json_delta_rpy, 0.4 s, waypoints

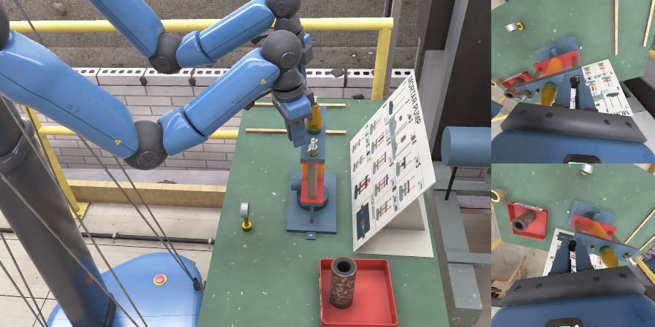R 572 -58 332, 12 4 -99, -37 93 -1, 15. L 588 133 332, 13 -2 -99, 58 81 6, 15. Base. Camera 521 -893 1048, -6 73 -68, 100 1 -8

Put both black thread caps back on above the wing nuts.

{"right": {"position": {"x": 35.8, "y": 26.2, "z": -4.0}, "rotation": {"roll": -2.0, "pitch": 7.0, "yaw": -0.1}, "grip": 0.07}, "left": {"position": {"x": 38.0, "y": -3.8, "z": -4.0}, "rotation": {"roll": 1.1, "pitch": 7.1, "yaw": 0.1}, "grip": 0.08}, "base": {"forward": 0.0, "left": 0.5, "turn_left": 0.0}}
